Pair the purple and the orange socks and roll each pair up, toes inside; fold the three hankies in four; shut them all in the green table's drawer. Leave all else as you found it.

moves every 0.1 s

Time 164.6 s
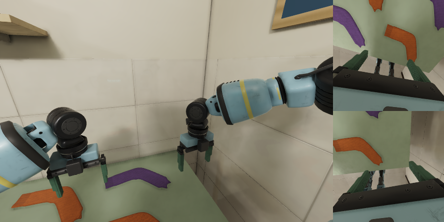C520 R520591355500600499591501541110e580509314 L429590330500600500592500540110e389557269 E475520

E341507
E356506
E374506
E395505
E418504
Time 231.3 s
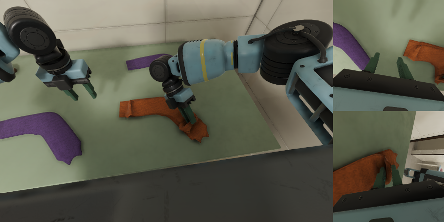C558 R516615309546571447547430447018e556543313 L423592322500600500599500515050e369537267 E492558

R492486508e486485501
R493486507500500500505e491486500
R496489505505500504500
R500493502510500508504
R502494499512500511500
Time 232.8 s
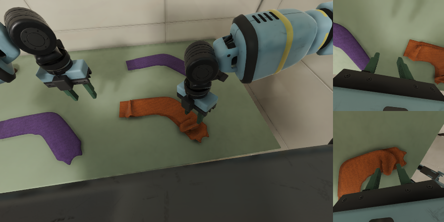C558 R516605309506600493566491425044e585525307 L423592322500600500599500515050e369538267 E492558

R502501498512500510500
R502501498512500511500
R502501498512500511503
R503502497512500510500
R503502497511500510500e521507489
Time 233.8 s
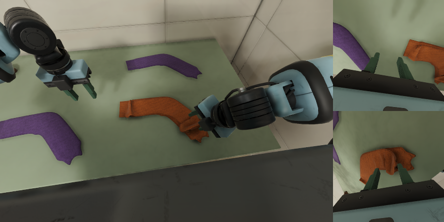C558 R518607307469589535559546434050e608535295 L423592322500600500599500515050e369538267 E492558

hold
hold
R504502495495500496495e498502501
R507503490491500492489e496504503
R507503488489500490500e493501506
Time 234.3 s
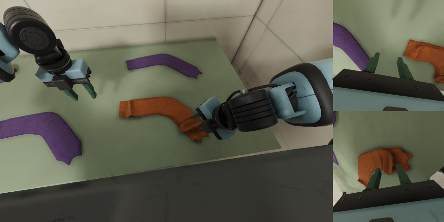C558 R520608304473591530561540431039e608536295 L423592322500600500599500515050e369537267 E492558

R506503489489500490495e490495508
R506505490489500490500e488493509
R506505491489501490494e486494509
R505506492489501490500e485494510
R503507494490500491500
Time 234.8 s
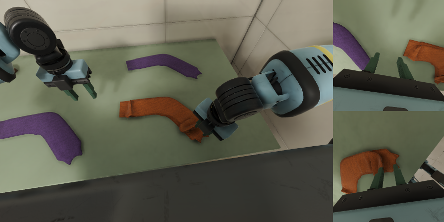C558 R523611299490599511565514425028e601534300 L423592322500600500599500515050e369537267 E492558

R502510497493500494500
R500511500
R500517500500500500500
R500519500
R500512501
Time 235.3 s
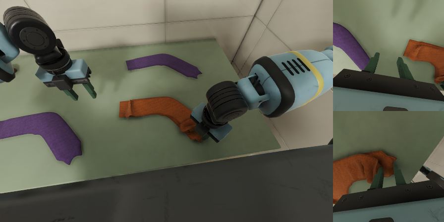C558 R523618298496600505566507425028e598537302 L423592322500600500599500515050e369537267 E492558

R500504501
R500500500
hold
hold
R500501500
hold
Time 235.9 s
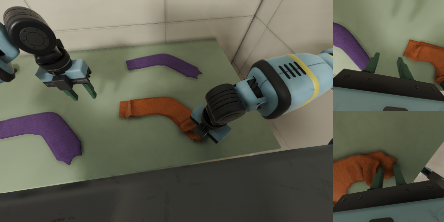C558 R523619299496600505566507425028e598538302 L423592322500600500599500515050e369537267 E492558

R500502500
R500502500
R500502500
R500502500
R500502500
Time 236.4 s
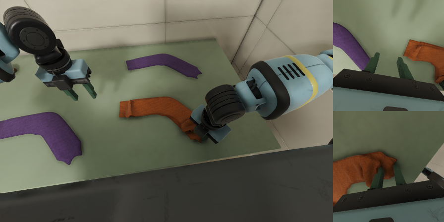C558 R523620299495600505566507425028e598538302 L423592322500600500599500515050e369537267 E492558

R500502500500500500495
hold
R500501500499500500494
R499501501
R499502502500500500494
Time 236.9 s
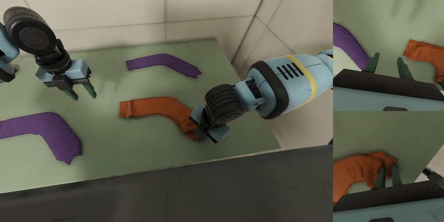C558 R523620299495600505566507425011e598539302 L423592322500600500599500515050e369537267 E492558

R498502502
R498501502500500500497
R498502502
R499502502499500500495
hold
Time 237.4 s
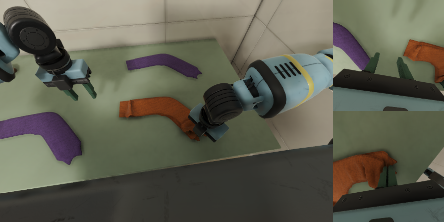C558 R522620300495600505566507425002e597539303 L423592322500600500599500515050e369537267 E492558

R499502501
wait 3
R500501500
hold
hold
R500493503497500497500
R499485505494500493500
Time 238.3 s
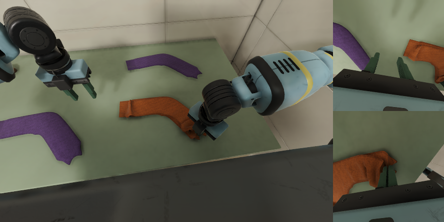C558 R522618301498600502566503425002e596538303 L423592322500600500599500515050e369537267 E492558

R498483506492500492500
R497484507492500492500
R497486507492500493500
R495487508491500493500
R493488509491500492500
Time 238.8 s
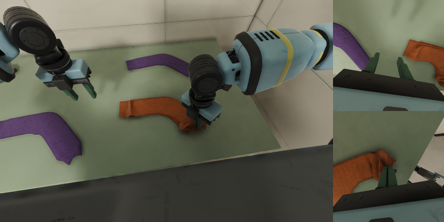C558 R520611304510599488565484426002e588533307 L423592322500600500599500515050e369537267 E492558

R491489509491499491500
R490492509491500492500
R490494509492500492500
R490497510492500493500
R490500511492500493500
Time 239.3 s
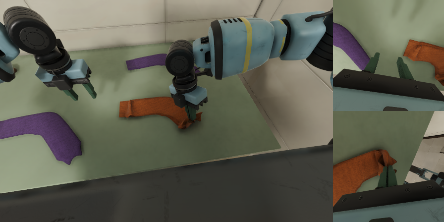C558 R515607310525592471561462431002e574533311 L423592322500600500599500515050e369537267 E492558

R490502511492500493500
R490503512492500492500
R490504512492500492500
R490505511492500493500
R489508511493500493500
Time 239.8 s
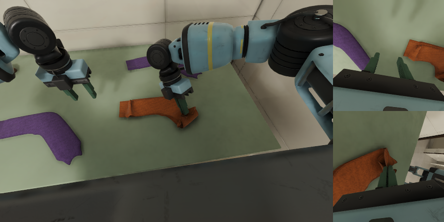C558 R509609316537582458554443438002e558538313 L423592322500600500599500515050e369537267 E492558

R490510511493500494500
R490513512493500494500
R491515511494500494500
R494510506496500496500
hold
